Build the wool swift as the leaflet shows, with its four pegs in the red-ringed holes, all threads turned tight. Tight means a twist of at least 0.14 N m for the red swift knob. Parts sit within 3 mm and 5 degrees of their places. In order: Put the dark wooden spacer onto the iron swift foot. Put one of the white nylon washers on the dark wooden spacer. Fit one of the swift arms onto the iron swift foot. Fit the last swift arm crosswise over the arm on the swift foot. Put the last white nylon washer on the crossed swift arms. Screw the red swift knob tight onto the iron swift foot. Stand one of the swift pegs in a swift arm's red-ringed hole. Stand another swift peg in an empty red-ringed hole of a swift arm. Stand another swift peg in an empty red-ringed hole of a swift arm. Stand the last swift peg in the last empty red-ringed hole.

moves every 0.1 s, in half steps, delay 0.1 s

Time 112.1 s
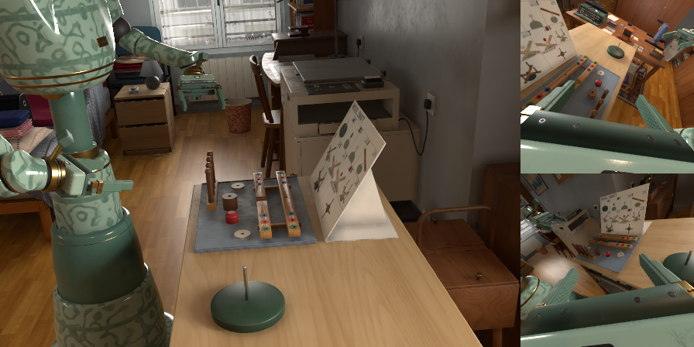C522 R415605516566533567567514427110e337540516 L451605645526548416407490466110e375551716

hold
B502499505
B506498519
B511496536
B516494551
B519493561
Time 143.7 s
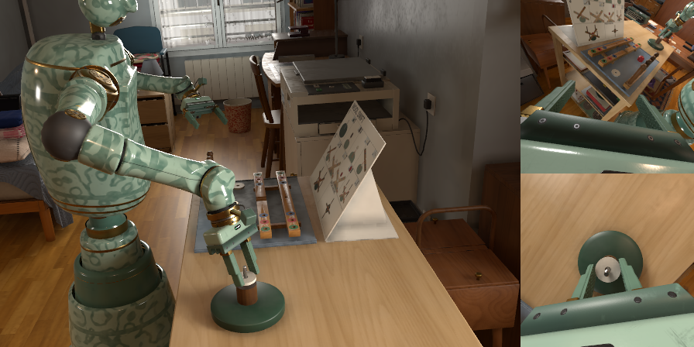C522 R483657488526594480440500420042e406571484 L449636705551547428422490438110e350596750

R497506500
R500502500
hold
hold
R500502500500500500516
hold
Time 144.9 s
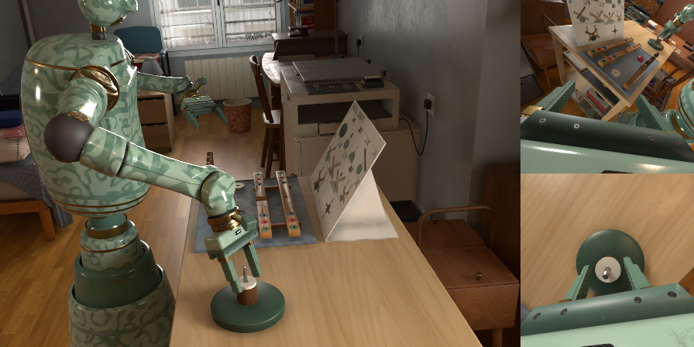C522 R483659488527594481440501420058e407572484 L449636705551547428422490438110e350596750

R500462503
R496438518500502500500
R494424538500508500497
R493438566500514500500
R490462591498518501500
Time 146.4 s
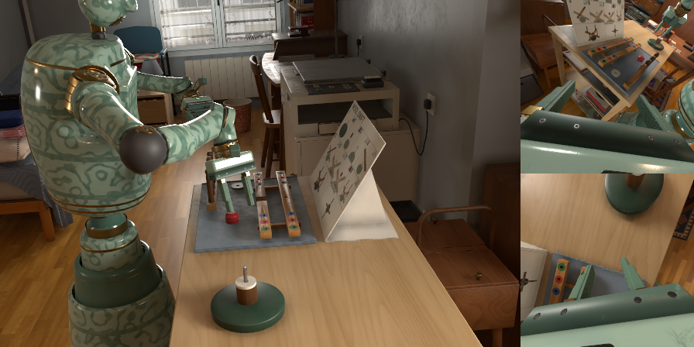C522 R479643548517594471413500450048e439585499 L449636705551547428422490438110e350595750

R508516605500522500500
R511520605500522500500
R514522606500522500500
R517524603500522500500
R519526602502520499500
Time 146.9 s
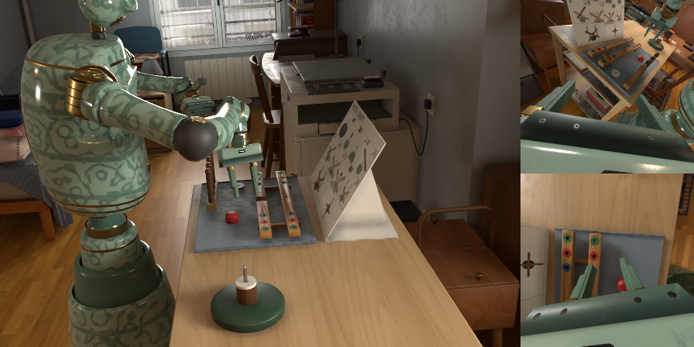C522 R482648577510594467405499469045e461589525 L449636705551547428422490438110e350595750

R520528604502520499500
R520528604502520499500
R520526601502520499500
R517524591502518499500
R513522576502514499500e494522581
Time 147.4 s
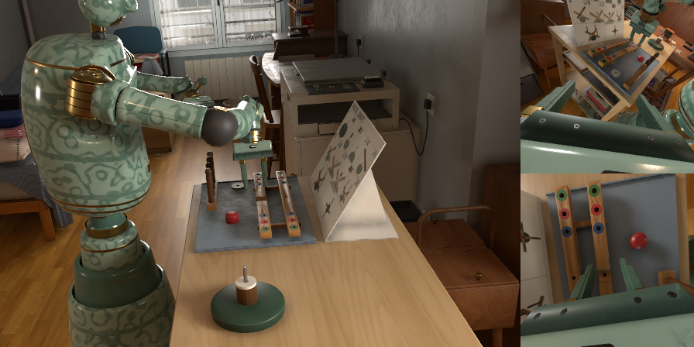C522 R488655604504594465401499488045e469592554 L449636705551547428422490438110e350595750

R511516553502510499500
R506508531503506498500
R503504513
hold
R500500500500500500500
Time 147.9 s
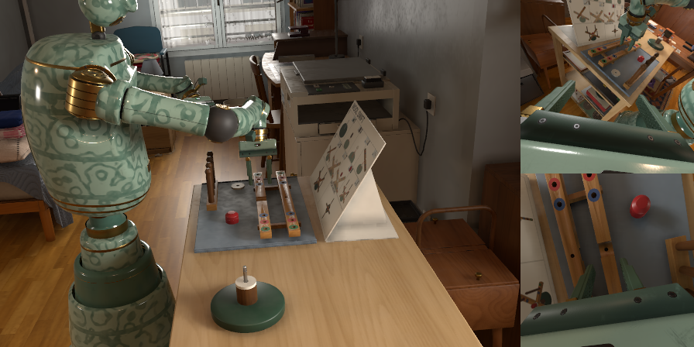C522 R490659617502594466400500496045e468595568 L449636705551547428422490438110e350595750

hold
hold
hold
hold
hold
R500514500
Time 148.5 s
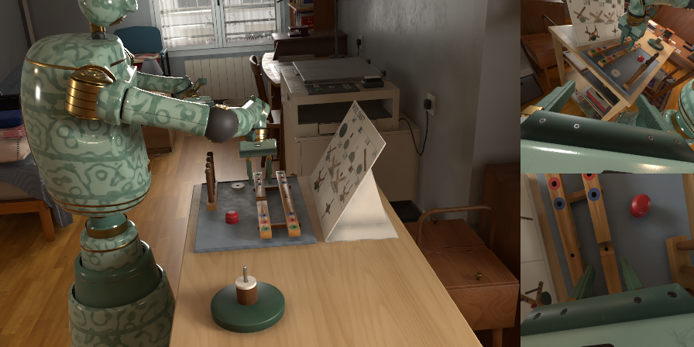C522 R490659617502594466400500496045e468595568 L449636705551547428422490438110e350595750

R498530501
R497542500501500502500
R497544500
R498536501
R500522500
